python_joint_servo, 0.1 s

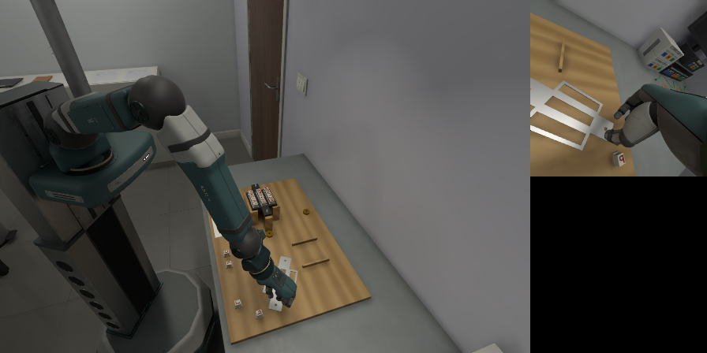R joints 12 64 94 -8 0, 628 -109 57, -12 3 -99, 97 -21 -12, 15, tips 15 26 125, 15 67 126, 6 44 75. Torso joints 790. Base. Camera 667 -475 773, -17 77 -61, 98 22 1
arm.servo_j([0.216, 1.110, 1.642, -0.136, 0.000])
arm.gripper.move(0.015)
arm.move_thumb(0.015, 0.026, 0.125)
arm.move_index(0.015, 0.067, 0.126)
arm.move_middle(0.006, 0.044, 0.075)
torso.move(0.790)
base.move(0.000, 0.000, 0.000)

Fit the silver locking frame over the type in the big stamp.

arm.gripper.move(0.031)
arm.move_thumb(0.015, 0.011, 0.127)
arm.move_index(0.014, 0.085, 0.128)
